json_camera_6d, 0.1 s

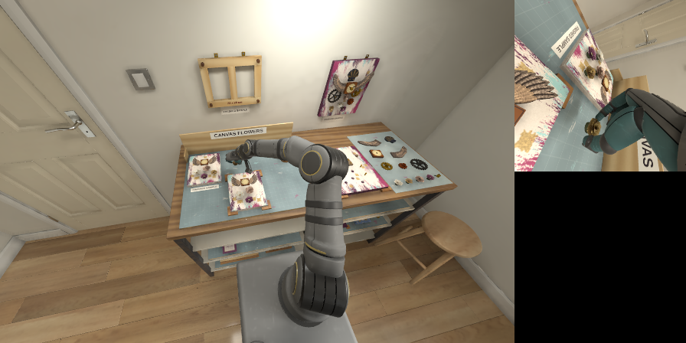R -109 -44 843, 6 27 96, -98 -17 11, 17, tips 13 18 105, 13 59 105, 5 36 61. Base. Camera 1493, 0 -66 -75
{"arm": {"position": [-0.109, -0.044, 0.843], "rotation": [-0.195, 0.947, -0.257, -0.979, -0.172, 0.109], "gripper": 0.017, "thumb": [0.013, 0.018, 0.105], "index": [0.013, 0.059, 0.105], "middle": [0.005, 0.036, 0.061]}, "base": [0.000, 0.000, 0.000]}

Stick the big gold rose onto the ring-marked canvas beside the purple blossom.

{"arm": {"position": [-0.070, -0.004, 0.799], "rotation": [-0.147, 0.954, -0.263, -0.988, -0.132, 0.075], "gripper": 0.015, "thumb": [0.013, 0.020, 0.105], "index": [0.013, 0.058, 0.106], "middle": [0.005, 0.036, 0.061]}, "base": [0.000, 0.000, 0.000]}
